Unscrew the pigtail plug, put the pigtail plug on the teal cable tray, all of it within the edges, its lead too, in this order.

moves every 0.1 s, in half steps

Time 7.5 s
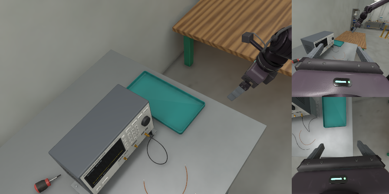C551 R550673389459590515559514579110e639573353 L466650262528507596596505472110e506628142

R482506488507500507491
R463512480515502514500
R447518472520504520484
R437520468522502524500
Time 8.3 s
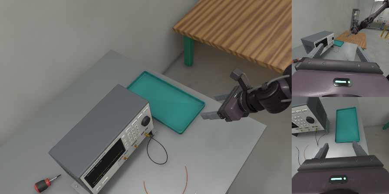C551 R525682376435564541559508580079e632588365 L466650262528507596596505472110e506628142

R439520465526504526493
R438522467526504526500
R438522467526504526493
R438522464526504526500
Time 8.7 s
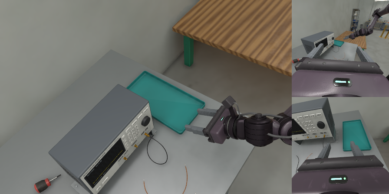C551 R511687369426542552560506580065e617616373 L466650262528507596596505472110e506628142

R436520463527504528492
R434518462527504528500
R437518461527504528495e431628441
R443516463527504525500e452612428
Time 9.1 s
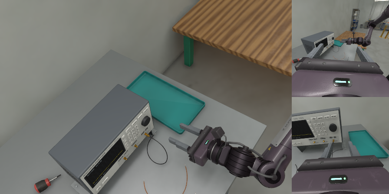C551 R496692361422516560561502579052e601646365 L466650262528507596596504472110e506628142

R451514468522504521500e466590425
R465512477515502517500e477562440
R478508486510502511500e486538460
R490504493506500506500
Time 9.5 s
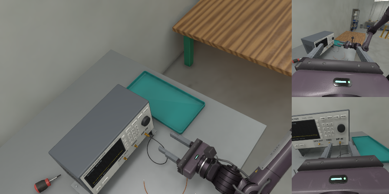C551 R489694356422500563563500578052e595661352 L466650261528507596596505472110e506628142

R498500499502500501497
R503500499500500500497
R503498499500500500497
R503498499500500500497
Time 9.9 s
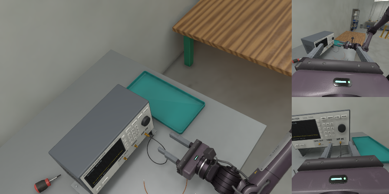C551 R489694356422500563563500578052e595661351 L466650262528507596596505472110e506628142

R502498501500500500497
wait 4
R504498501
hold
hold
R499504502496500502497
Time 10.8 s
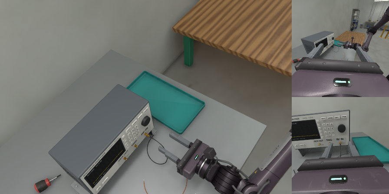C551 R489694356422500563563500578049e595661352 L466650261528507596596505472110e506628142

R493510507493500507488e502508489
R484520513488498511500e505514482
R478528515481498514479e504516476
R477524516479498517500e500518474
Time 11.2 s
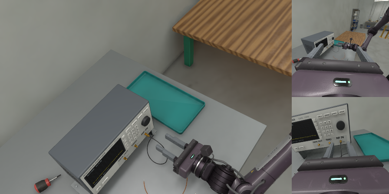C551 R485698359422500562562512578033e596664348 L466650261528507596596504472110e506628142

R479520517476500518490e499516476
R482514517475500520500e497512483
R483508515475498520495
R484506513475498520500
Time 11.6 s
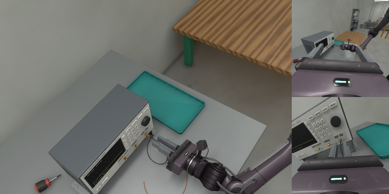C551 R480702362421500562558535574018e595667344 L466650261528507596596504472110e506628142

R487502513470500524500
R493500507448500540500
R498498503426500559500
R502498501416500567500
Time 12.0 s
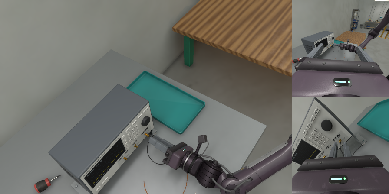C551 R478702364421500562540576552018e595668341 L466650262528507596596504472110e506628142

R502498501415500568500
R501498503415500568500
R501498503416500567500e508508477
R502500501416500567500
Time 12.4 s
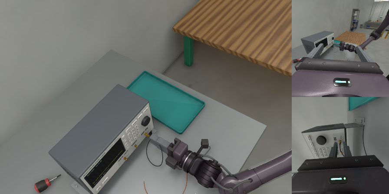C551 R478702364421500562492599491018e598671335 L466650261528507596596504472110e506628142

R501500503421500563500
R502500501450500539500
R503498499482500512500
hold
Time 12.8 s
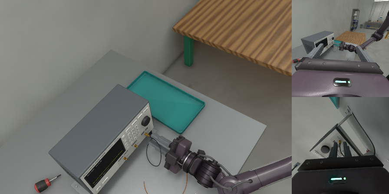C551 R477702364421500562464582455018e600672331 L466650261528507596596505472110e506628142

R502500501500500500500
R502500501
hold
hold
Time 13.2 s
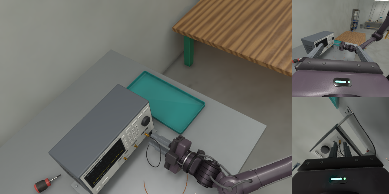C551 R477702364421500562465582455018e600672331 L466650261528507596596504472110e506628142

R496496507
R487496513
R486498515
R490498512
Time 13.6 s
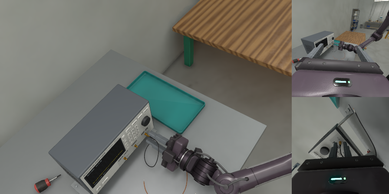C551 R475702367421500562465582455018e598672331 L466650261528507596596504472110e506628142

R492498509
R497498505
hold
R502498501502502501482
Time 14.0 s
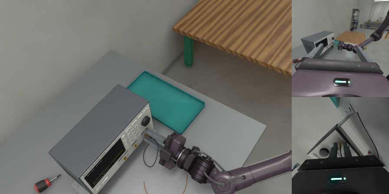C551 R473702368421500562465582455018e596672332 L466650261528507596596505472110e506628142

hold
R503500499500500500500
hold
hold
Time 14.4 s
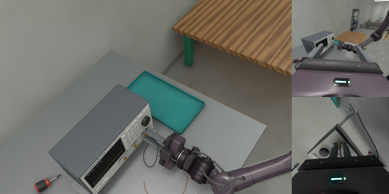C551 R473702368422500562464582456009e596673331 L466650261528507596596504472110e506628142

hold
R502498501505500496500
R502498501531500475500
R502498501560500453500
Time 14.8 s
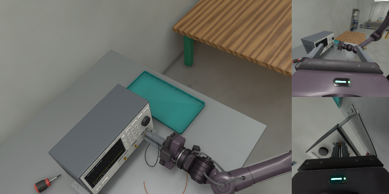C551 R473702368422500562471589464008e596672332 L466650261528507596596505472110e506628142

R502498501572500442500
R502498501574500441500
R502498501574500441500e482486531
R502498501574500441500
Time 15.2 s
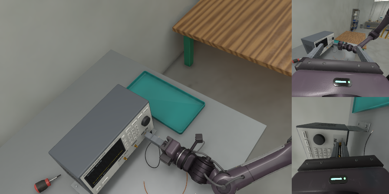C551 R473702368422500562515597519008e593670339 L466650262528507596596505472110e506628142

R502498501573500443500
R502498501573500443500
R502498501574500441500
R502498501574500441500
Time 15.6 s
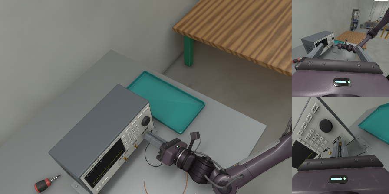C551 R473702368422500562551557564008e590667343 L466650262528507596596505472110e506628142

R502498501574500441500
R502496501568500444510
R502496501541500467507
R502496501514500490500
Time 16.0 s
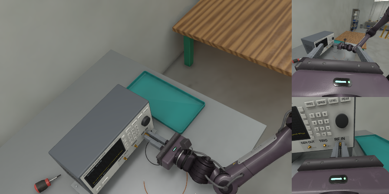C551 R473702368422500562562501578008e588665347 L466650262528507596596504472110e506628142

R502496501503500499500
hold
hold
R501502498494500506500
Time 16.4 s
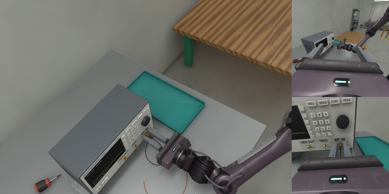C551 R473702368422500562562500578018e588665347 L466650261528507596596505472110e506628142

R501500498463500531500e501504496
R503498499432498556500
R504498501418498566500
R504500501415500568500
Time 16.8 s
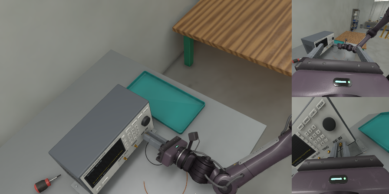C551 R473702368421500562549561562015e590667344 L466650261528507596596504472110e506628142

R503500499415500568500
R501498498415500568500
R502498501415500568500
R502498501415500568500e509510475
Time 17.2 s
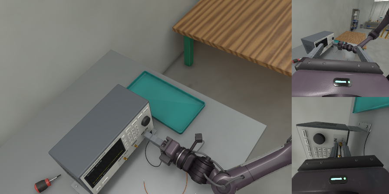C551 R473702368422500562504600506015e593670338 L466650261528507596596504472110e506628142

R504498501415500568500
R503498499421500563500
R504500501450500539500
hold
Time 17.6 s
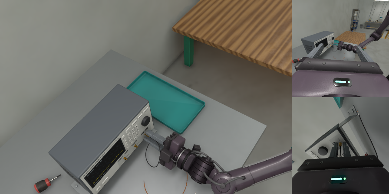C551 R473702368422500562469587461015e596672332 L466650261528507596596505472110e506628142

hold
R502498501500500500485
hold
hold
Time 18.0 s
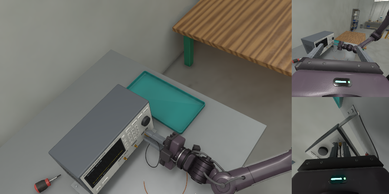C551 R473702368422500562469587461011e596672332 L466650261528507596596505472110e506628142

hold
hold
hold
R502500501508500495500
R502500501537500472500
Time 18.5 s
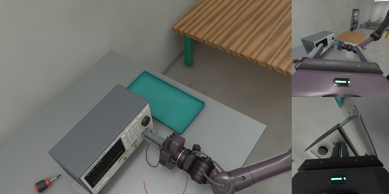C551 R473702368422500562473590467008e596672332 L466650261528507596596505472110e506628142

R502498501567500446500
R502498501582500434500
R502498501585500432500
R502498501585500432500e481484533
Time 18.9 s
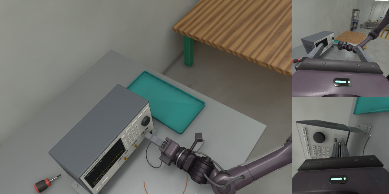C551 R473702368422500563522594527008e593670338 L466650262528507596596504472110e506628142

R502498501584500433500
R502498501584498433500
R502496501585500432500
R502496501587500433500
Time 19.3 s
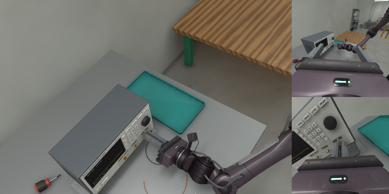C551 R473702368422500563558537572008e590667344 L466650262528507596596505472110e506628142

R502496501579498437510
R502496501549500462507
R502496501518500488500
hold
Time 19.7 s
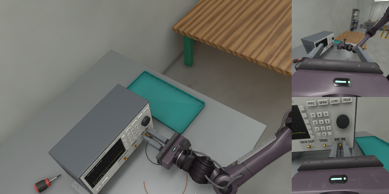C551 R473701368422500562562499578015e588665347 L466650261528507596596505472110e506628142

hold
hold
R503500499494500506500
R503500499463500531500
R503500499431500555500e508508488
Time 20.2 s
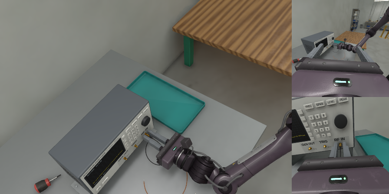C551 R473702368422500562562515577015e588666346 L466650262528507596596504472110e506628142

R503498499418498566500
R502498501416500569500
R503500499415500568500
R503498499415500568500
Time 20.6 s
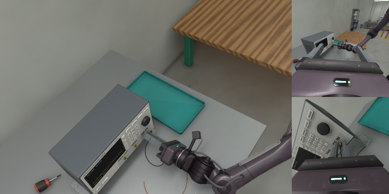C551 R473702368422500562535583544015e591668341 L466650261528507596596504472110e506628142

R503498499415500568500
R503500499415500568500
R503500502415500568500e509510475
R503498499422500564500
